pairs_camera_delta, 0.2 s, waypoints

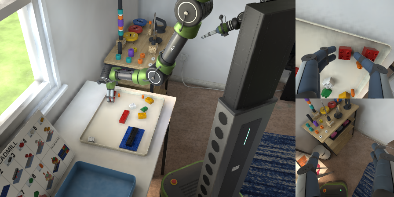R 418 -408 1853, -35 12 93, 89 -26 37, 126, tips 0 -75 146, 12 74 147, -12 74 147. L -223 -7 1794, -4 79 61, 8 -61 79, 43, tips 0 31 146, 12 -29 147, -12 -29 147. Base. Camera 1166, 4 -77 -63

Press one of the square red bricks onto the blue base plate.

R: position x=+0 y=+0 z=+0 rotation rx=+0.0 ry=+0.0 rz=+0.1 | L: position x=+0 y=+3 z=+2 grip=-1 thumb thumb_x=+0 thumb_y=+0 thumb_z=+0 index index_x=+0 index_y=+0 index_z=+0 | base forward=+0 left=+0 turn_left=+0.0
